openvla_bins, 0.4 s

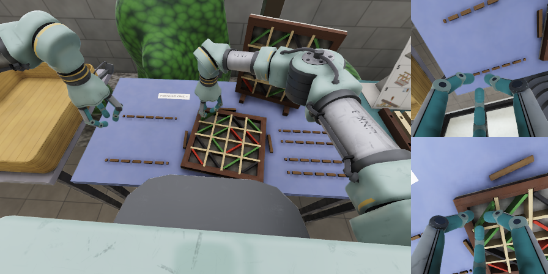R 8 -109 714, -1 52 85, 53 73 -43, 22, tips 0 -20 147, 15 8 145, -17 10 147. L -298 -58 539, 0 54 84, 99 -12 7, 21, tips 0 18 147, 17 -9 147, -16 -9 147. Base. Camera 599, 0 -54 -84

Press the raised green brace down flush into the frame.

128 135 138 128 128 128 46 128 128 128 131 129 130 128 128 128 128 128 128 128 128 128 37 128 128 128 128 128 128 128 128 128 128 128 128
